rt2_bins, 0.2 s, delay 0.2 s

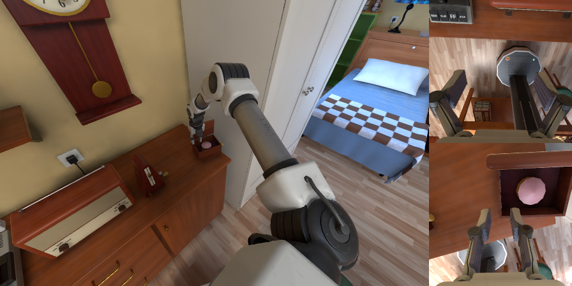R 666 -457 154, 16 -5 -99, -29 -96 0, 30. L 564 247 364, 0 0 -100, 0 -100 0, 96. Camera 117 -59 779, 51 -50 -69, -70 -72 0

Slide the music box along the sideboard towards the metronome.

0 128 128 123 128 129 128 176 128 128 128 128 128 128 0
